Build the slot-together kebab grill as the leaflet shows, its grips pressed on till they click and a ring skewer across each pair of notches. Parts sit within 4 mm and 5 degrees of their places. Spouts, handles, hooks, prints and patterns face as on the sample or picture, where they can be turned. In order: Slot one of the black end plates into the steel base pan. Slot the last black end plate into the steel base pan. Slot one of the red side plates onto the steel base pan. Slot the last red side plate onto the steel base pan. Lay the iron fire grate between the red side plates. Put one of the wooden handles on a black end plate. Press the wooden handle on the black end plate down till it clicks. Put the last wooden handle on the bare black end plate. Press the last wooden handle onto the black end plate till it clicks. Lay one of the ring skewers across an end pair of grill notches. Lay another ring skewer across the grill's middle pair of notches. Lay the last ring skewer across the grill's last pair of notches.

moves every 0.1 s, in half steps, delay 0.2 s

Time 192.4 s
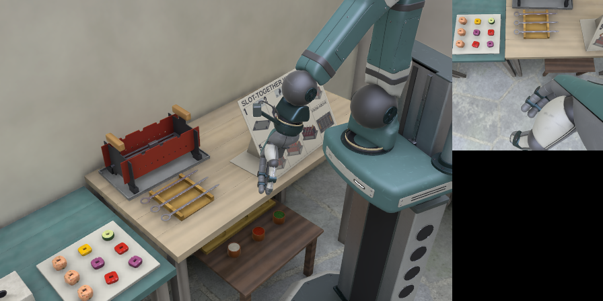C536 R526673449490567427476570567035t515522624i521572625m504572625e599569515

B500500561
B500500555
B500500548
B500500541
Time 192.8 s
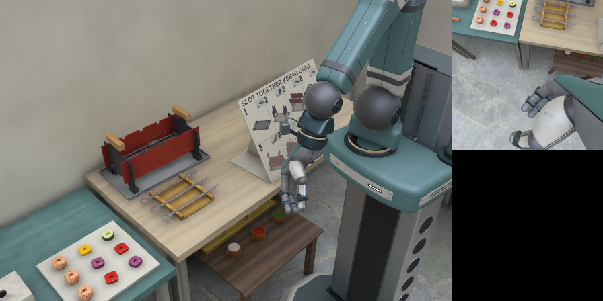C536 R538673437502567426466570562035t515522624i521572625m504572625e599569514

B500500533
R498500500500502500500 B500500525
B500500517
R498500502 B500500509
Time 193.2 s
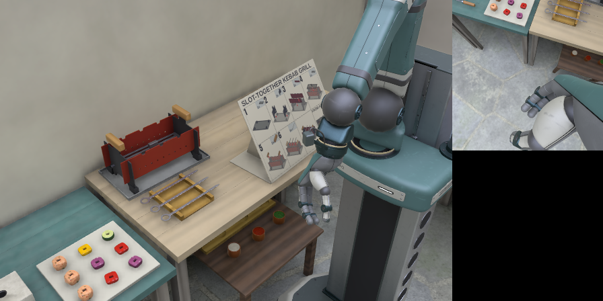C536 R548673430510567426459570558035t515522624i521572625m504572625e600569513

B504500503
B513500500
B526500499
B539500499
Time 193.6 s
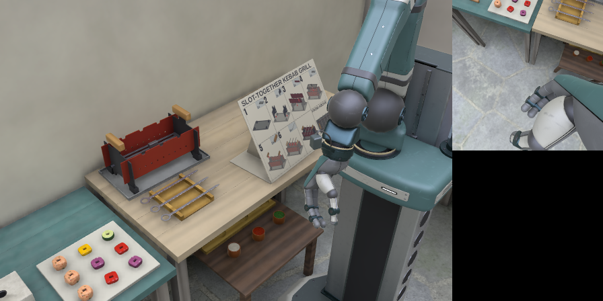C536 R549673429511567427458570557035t515522624i521572625m504572625e598569511

B550500499
B558500500
B563500500
B566500500
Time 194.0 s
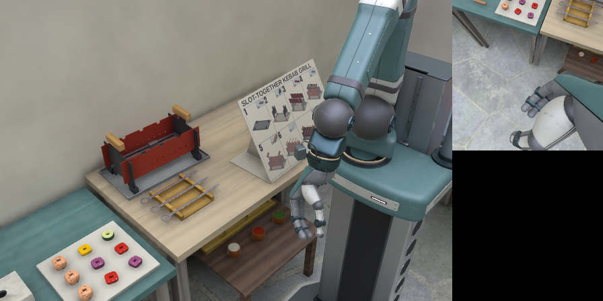C536 R534673414511567427458570557035t515522624i521572625m504572625e585569498

B565500500
B561500500
R502500500 B553500500
B544500500
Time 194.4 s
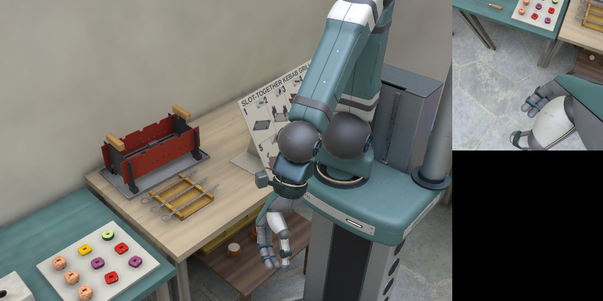C536 R517674397512567427458570558035t515522624i521572625m504572625e566569478

B533500500
B521500500
B508500499
B500500494
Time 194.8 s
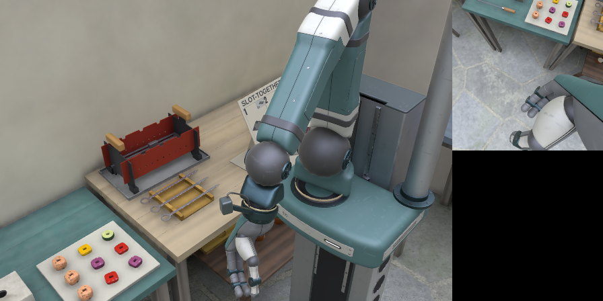C536 R505674383512567427458570558035t515522624i521572625m504572625e555569468

B498500485
B500500474
B501500464
R498500500 B500500455
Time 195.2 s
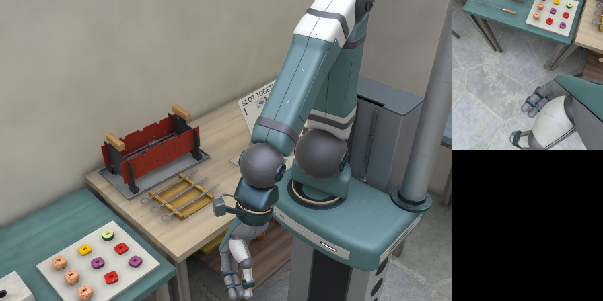C536 R503673386509567426459570559035t515522624i521572625m504572625e555569468

B500500447
R500500502 B500500440
B500500433
R498500500 B500500427
